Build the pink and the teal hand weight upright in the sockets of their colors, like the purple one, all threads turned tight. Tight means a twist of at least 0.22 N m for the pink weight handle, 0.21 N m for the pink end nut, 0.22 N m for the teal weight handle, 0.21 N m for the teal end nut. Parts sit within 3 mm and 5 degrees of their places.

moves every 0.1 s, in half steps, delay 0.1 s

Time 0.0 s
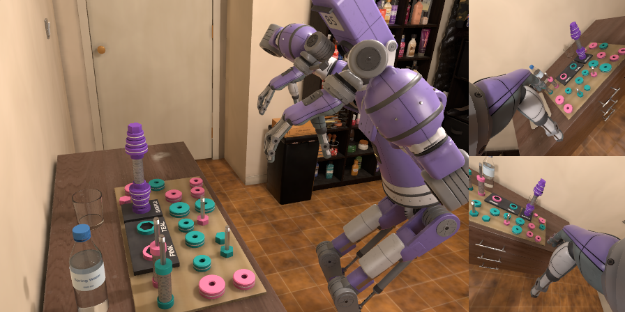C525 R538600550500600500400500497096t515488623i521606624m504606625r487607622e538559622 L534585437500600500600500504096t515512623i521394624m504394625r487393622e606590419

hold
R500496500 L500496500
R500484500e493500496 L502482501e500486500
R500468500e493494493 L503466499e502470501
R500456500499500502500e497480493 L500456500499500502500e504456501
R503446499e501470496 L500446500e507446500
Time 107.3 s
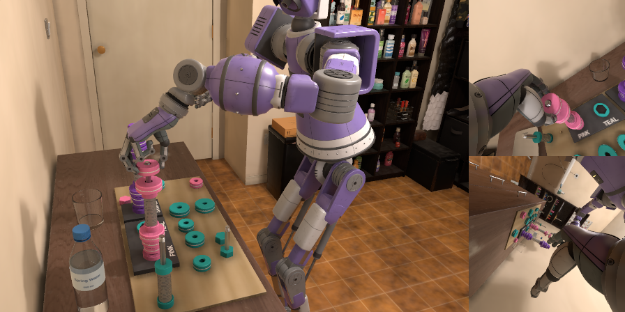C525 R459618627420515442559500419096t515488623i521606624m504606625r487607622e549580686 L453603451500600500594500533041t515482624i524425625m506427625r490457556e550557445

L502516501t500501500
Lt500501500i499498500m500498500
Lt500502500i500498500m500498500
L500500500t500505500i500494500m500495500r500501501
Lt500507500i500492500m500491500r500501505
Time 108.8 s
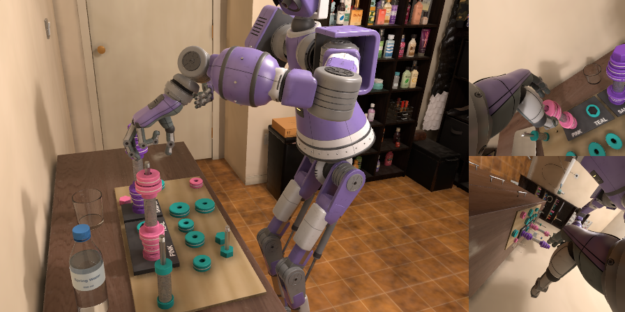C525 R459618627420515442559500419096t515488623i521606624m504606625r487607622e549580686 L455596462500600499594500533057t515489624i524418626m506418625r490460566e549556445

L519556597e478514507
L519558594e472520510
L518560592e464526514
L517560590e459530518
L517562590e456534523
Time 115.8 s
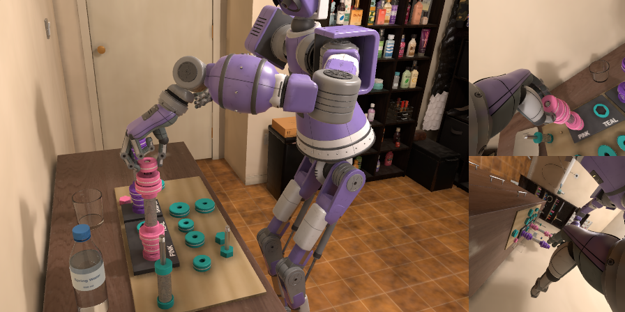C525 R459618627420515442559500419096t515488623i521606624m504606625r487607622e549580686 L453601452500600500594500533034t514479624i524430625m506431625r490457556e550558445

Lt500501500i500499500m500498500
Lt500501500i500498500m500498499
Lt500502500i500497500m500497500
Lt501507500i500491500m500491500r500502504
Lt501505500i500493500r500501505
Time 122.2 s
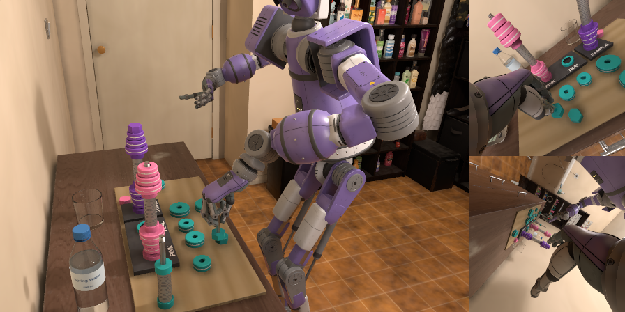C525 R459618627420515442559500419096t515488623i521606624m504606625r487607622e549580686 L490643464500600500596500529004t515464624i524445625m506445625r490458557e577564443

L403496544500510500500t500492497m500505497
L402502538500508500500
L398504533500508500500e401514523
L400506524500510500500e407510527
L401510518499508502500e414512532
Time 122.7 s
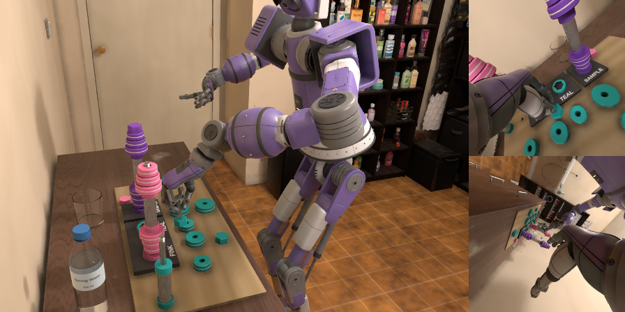C525 R459618627420515442559500419096t515488623i521606624m504606625r487607622e549580686 L466642474501600500598499522004t516464624i524446626m506445625r490457556e551570446

L417514512499506502500e428512532
L436514506
L464510500501502503500
L487506498
L498500499
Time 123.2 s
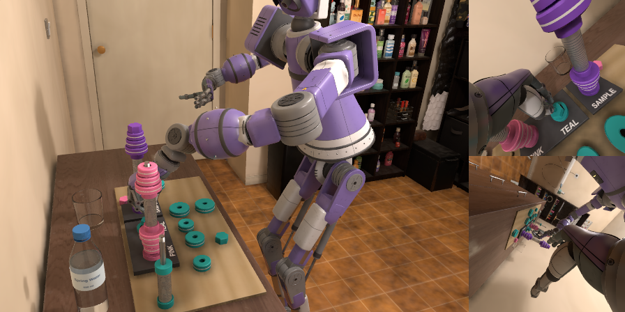C525 R459618627420515442559500419096t515488623i521606624m504606625r487607622e549580686 L444645478500600500599500516004t516464624i524446626m506445625r490457556e534572454

hold
hold
L498502499500506500500
L497504498500510500500
L498510499500508500500
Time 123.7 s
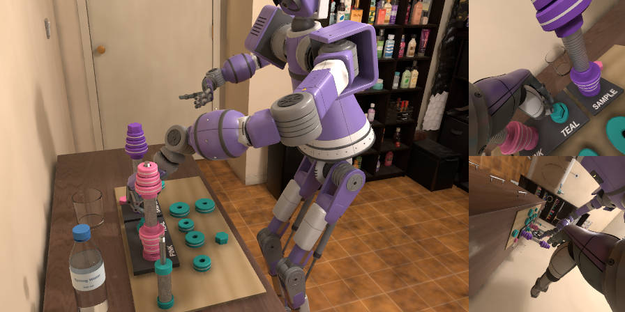C525 R459618627420515442559500419096t515488623i521606624m504606625r487607622e549580686 L443645478500600500599500514004t516464624i524446626m506445625r490457556e534573454

L499516502t499494499m500503499
L502520501t500498500i500501500m500501500
L501518498t500501500i500499500m500499500
Li500498500
L500504500t500501500i500497500m500498500
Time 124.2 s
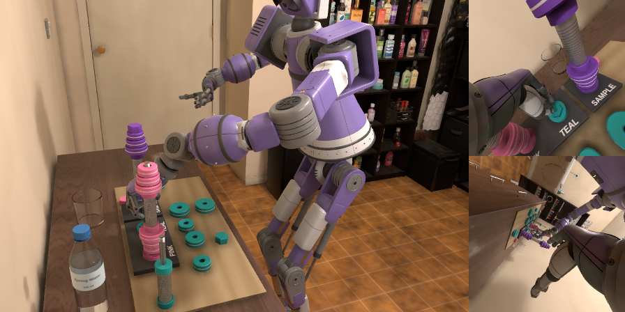C525 R459618627420515442559500419096t515488623i521606624m504606625r487607622e549580686 L443649478500600500599500511005t516465624i524445626m506445625r490457556e533574454

Lt500502500i500497500m500497500
Lt500505500i500493500m500492500r500501501
Lt500511500i500489500m500489500r500501505
Lr500501505
Lt500504500r500501505
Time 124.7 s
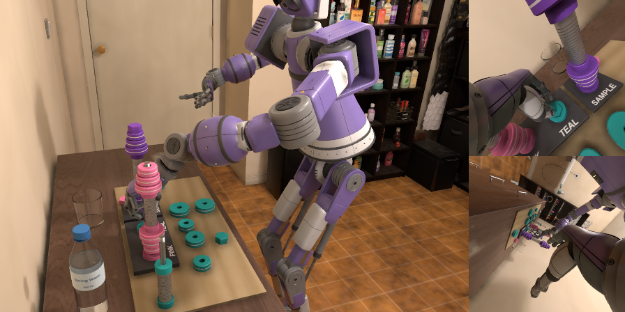C525 R459618627420515442559500419096t515488623i521606624m504606625r487607622e549580686 L443650478500600500599500511016t515470624i524439626m506439625r490458557e533575455

Lt500499500r500501505
L501492503t500501500i500496500m500496500r500501504
L500474507500502500500t500507500i500491500m500491500r500501503
L508464520500508500500t500513500i500487500m500486500
L526466544500518500500
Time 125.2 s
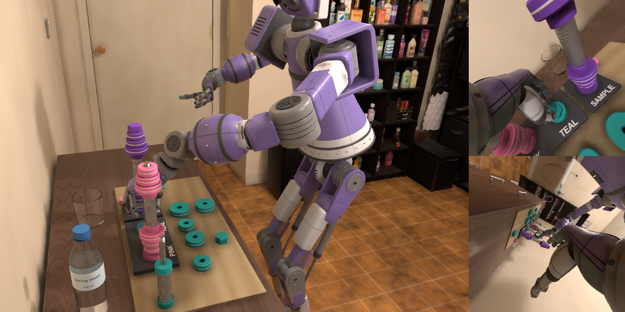C525 R459618627420515442559500419096t515488623i521606624m504606625r487607622e549580686 L443647478500600500599500510035t515478624i524428626m506428625r490460565e533574454

L552482556500526500500e526484483
L576506548500532500500
L588530527501536498500
L588550501501536498500
L570554484501530498500
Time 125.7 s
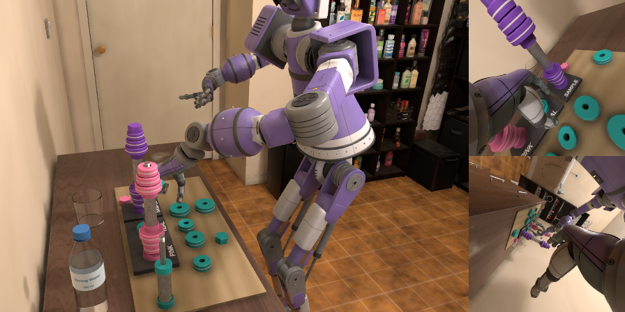C525 R459618627420515442559500419096t515488623i521606624m504606625r487607622e549580686 L458646489500600500599500485056t515488624i524418626m506417625r490460566e543571449

L546548478500520500500
L522532481500512500500
L507514490
hold
L500500500
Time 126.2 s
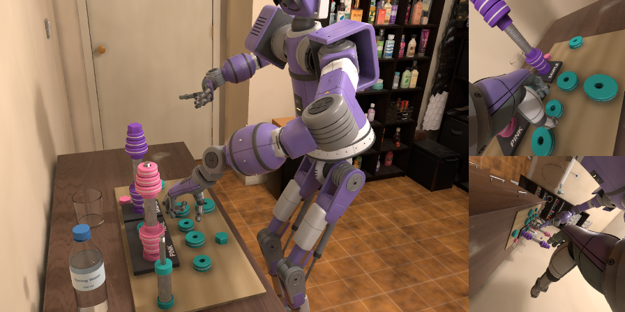C525 R459618627420515442559500419096t515488623i521606624m504606625r487607622e549580686 L469656485500600500595500468056t515488624i524418626m506417625r490460566e550572447

hold
L499506502t500493500i500505500m500505500
L499520502t500488500i500511500m500511500
L499530502t500487500i500512500m500512500
L500532500t500489500i500512500m500512500
L500526500t500502500i500506500m500505500
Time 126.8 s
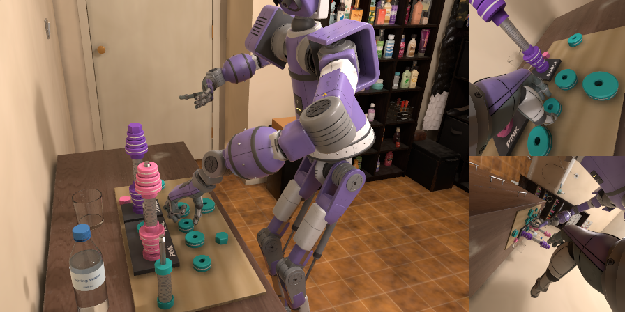C525 R459618627420515442559500419096t515488623i521606624m504606625r487607622e549580686 L469659486500600500595500469036t515478625i524428626m506427625r490460566e549574448

L501518498t500492498i499504499m500503499r500500499
Lt500482495i498506498m500506497r500500497
Lt502472492i498509497m500510496
Lt502474493i498510497r500500497
L500502500i498512497m500513496r500500497
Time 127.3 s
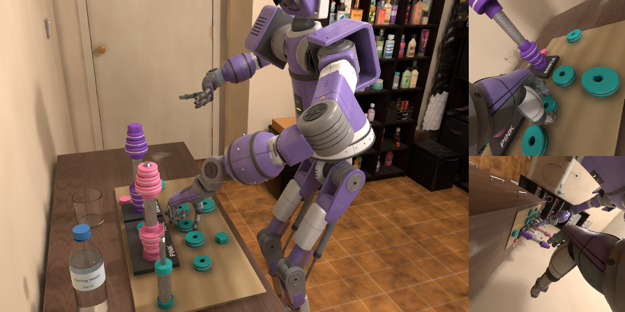C525 R459618627420515442559500419096t515488623i521606624m504606625r487607622e549580686 L469663486500600500595500469034t515479624i524431626m506429625r490460564e549576448

hold
L499492502500498500500r500500497
L497470501500492500500e503484495
L489444502500484500500r500499497
L478428504500474500500
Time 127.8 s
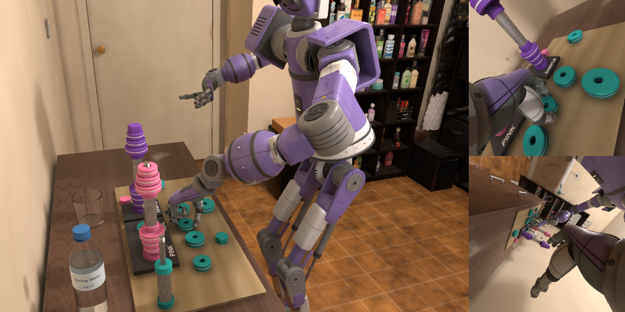C525 R459618627420515442559500419096t515488623i521606624m504606625r487607622e549580686 L469662486500600500595500470033t516478624i524431625m506429625r490460560e549575448

L468426505500466500500
L460430502500464500500r500499498
L455438499500464500500
L450444493500464500500
L442454486500466500500
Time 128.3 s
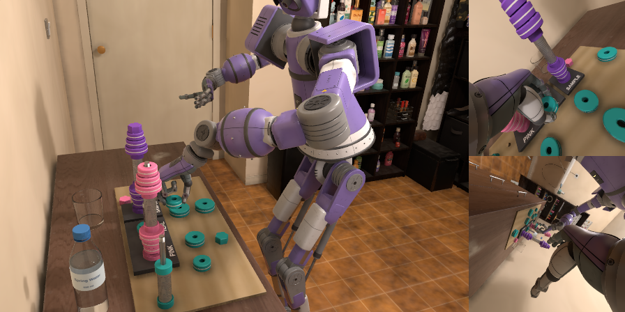C525 R459618627420515442559500419096t515488623i521606624m504606625r487607622e549580686 L461643486500600500600500498033t516478624i524431625m506429625r490458556e546571448

L433466477500464500500e446490519
L440482472500468500500
L454500472500476500500
L471510478499486502500
hold
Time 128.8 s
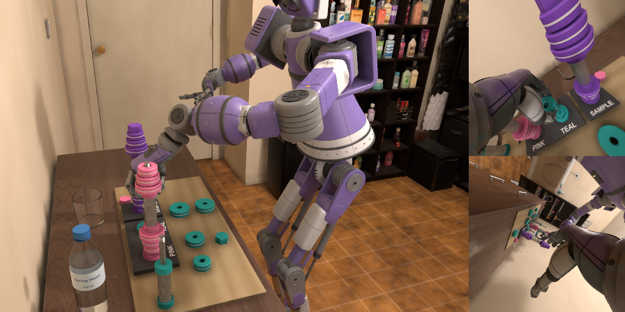C525 R459618627420515442559500419096t515488623i521606624m504606625r487607622e549580686 L446635481500600501596500529033t516478624i524431625m506429625r490458556e534570453

hold
hold
hold
L501502498
L499506497
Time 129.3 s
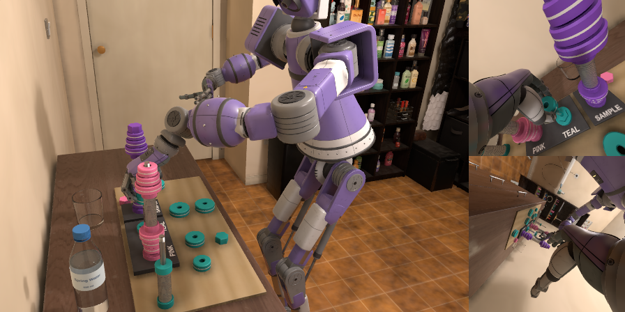C525 R459618627420515442559500419096t515488623i521606624m504606625r487607622e549580686 L443636479500600500594500533033t516478624i524431625m506429625r490458556e533571454

L501514498
L500522500
L500538500
L500552500
L502558501
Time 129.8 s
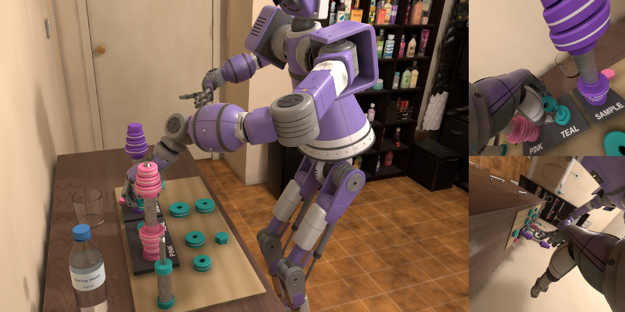C525 R459618627420515442559500419096t515488623i521606624m504606625r487607622e549580686 L443640478500600500594500533033t516478624i524431625m506429625r490458556e533574454

L502554501t501481495i499509498m500510497r500499500e492520512
L500542500t500493499i500503499m500503499
L500526500t500501500i500499500m500499500r500501500
L500512500t500501500i500499500m500499500r500501500
Lt500502500i499498500m500498500
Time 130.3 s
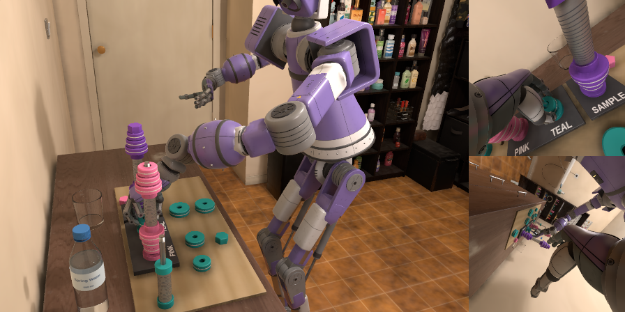C525 R459618627420515442559500419096t515488623i521606624m504606625r487607622e549580686 L443654478500600500594500533036t515479624i524430625m506428626r490458556e531579457

Lt500502500i500498500m500498500
Lt500505500i500493500m500495500r500500502
Lt500506500i500491500m500494500r500501505
Lr500501505
Lr500501506
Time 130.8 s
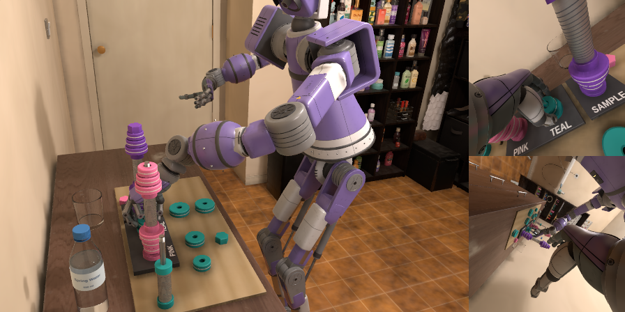C525 R459618627420515442559500419096t515488623i521606624m504606625r487607622e549580686 L443655478500600500594500533045t515484624i524425626m506423626r490458557e531580457

L500496500m500498500r500501505
L500476500t500506500i500494500m500493500r500500504
L502452501
L511426502r500500501
L522414503
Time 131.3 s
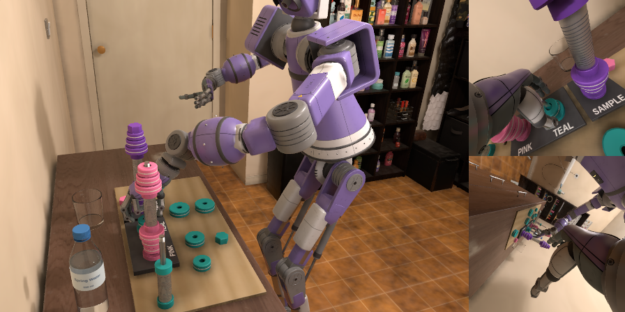C525 R459618627420515442559500419096t515488623i521606624m504606625r487607622e549580686 L443651478500600500594500533059t515490625i524417626m506416626r490460565e532577456

L544422506e536458471
L565448503
L584480493
L592514482
L588542472
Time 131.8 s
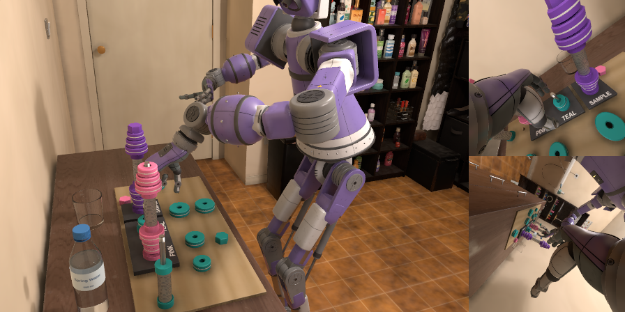C525 R459618627420515442559500419096t515488623i521606624m504606625r487607622e548580686 L457633479499600500594501533064t515493624i524414626m506413626r490460566e544569448

L575560466
L558574467
L540578472
L524568482e506514502
L510546492
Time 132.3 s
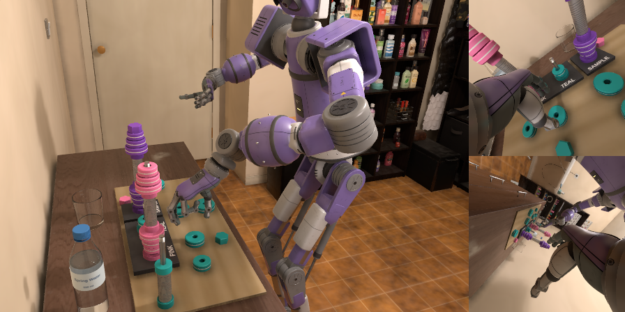C525 R459618627420515442559500419096t515488623i521606624m504606625r487607622e548580686 L475650471500600500594500533064t515493624i524414626m506413626r490460566e561573445

L502524497
hold
L500500500
hold
L500502500t500496500i500503500m500503500
L498514499t500491500i500508500m500509500
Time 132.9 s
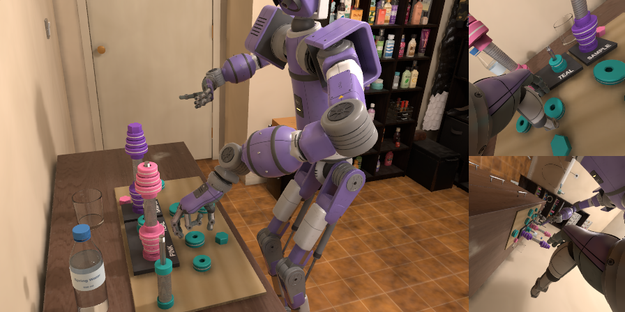C525 R459618627420515442559500419096t515488623i521606624m504606625r487607622e549580686 L477656470500600500594500533064t515493624i524414626m506413626r490460566e560574445

L498526499t500488500i500512500m500512500
L497532501t500489500i500512500m500512500
L499530502t500490500i500507500m500506500
Lt501495499i500502499m500502499
L502508501t503485497i499506498m500507497r500500498
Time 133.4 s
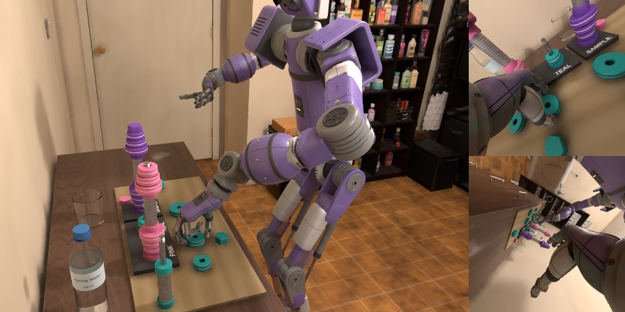C525 R459618627420515442559500419096t515488623i521606624m504606625r487607622e549580686 L476662469500600500594500533044t514484625i524425626m506425626r490460566e559577446

Lt504475494i498512497m500512496r500500497
Lt504473493i498513497m500513496r500500497
Lt504472493i498515497m500514496r500500497
Lr500500497
L499498502r500500497
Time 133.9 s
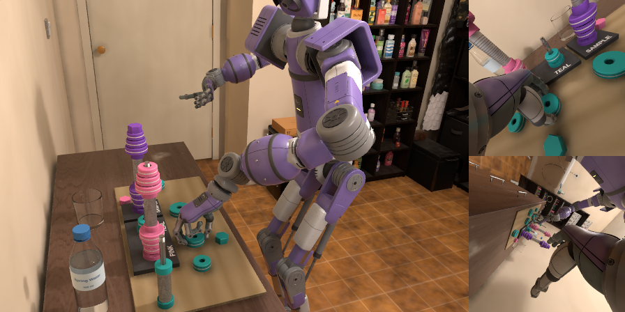C525 R459618627420515442559500419096t515488623i521606624m504606625r487607622e549580686 L476663470499600500594501533042t515482624i524425625m506425625r490460562e558577447

L498480503r500499497
L491458506
L478432514r500499498
L465420524
L451416530r500499498e463474502
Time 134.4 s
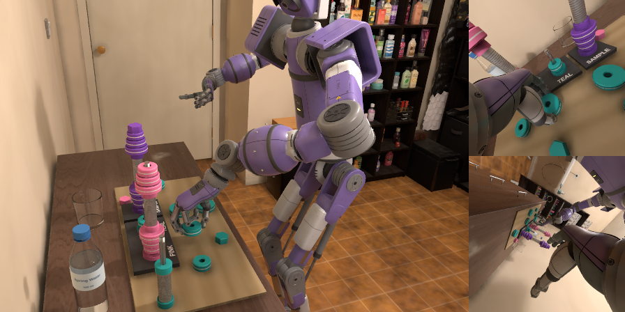C525 R459618627420515442559500419096t515488623i521606624m504606625r487607622e549580686 L474655471500600500594500533042t516482624i524425625m506426625r490459558e558575446

L442422529
L433432525
L423444518
L417466509
L417482502
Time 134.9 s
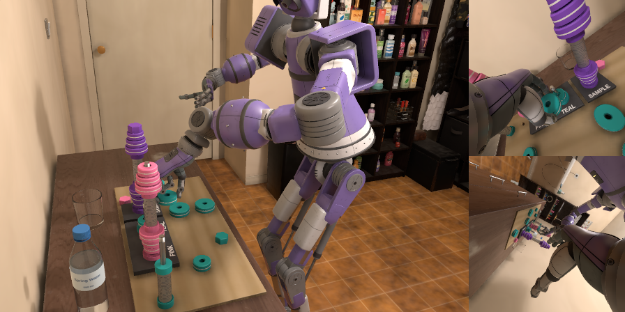C525 R459618627420515442559500419096t515488623i521606624m504606625r487607622e549580686 L458636478500600500594500533042t516482624i524425625m506426625r490458556e545570448

L437502497e450500524
L460512495e467500517
L484510494
hold
hold
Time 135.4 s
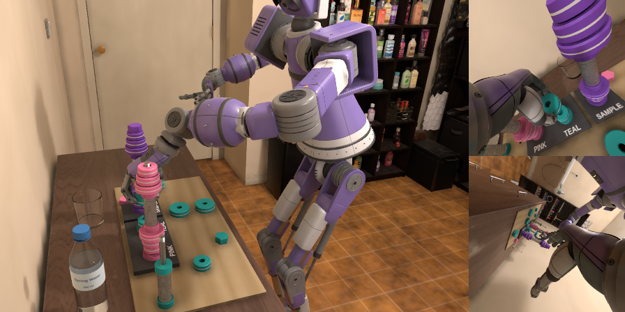C525 R459619627420515442559500419096t515488623i521606624m504606625r487607622e548580686 L444636478500600500594500533042t516482624i524425625m506426625r490458556e534570453

L500498500
L500500500t501472493r500499500
L500502500
L500506500
L500516500
L500528500
